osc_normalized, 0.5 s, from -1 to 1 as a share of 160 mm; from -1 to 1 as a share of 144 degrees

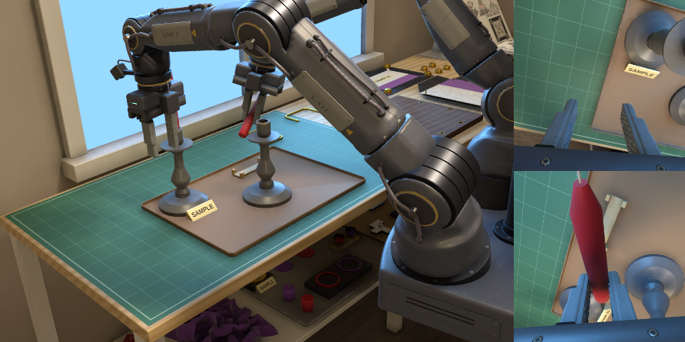R 621 -75 161, 20 17 -96, -94 -26 -24, 19. L 601 236 206, -1 -1 -100, 0 -100 1, 46. Base. Camera -233 1010 668, 56 -71 -43, -80 -59 -5

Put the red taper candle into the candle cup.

[-0.270, 0.197, 0.482, -0.193, -0.089, 0.116, 0.80, 0.000, 0.002, -0.001, 0.000, 0.000, 0.000, 0.16, 0.000, 0.000, 0.000]
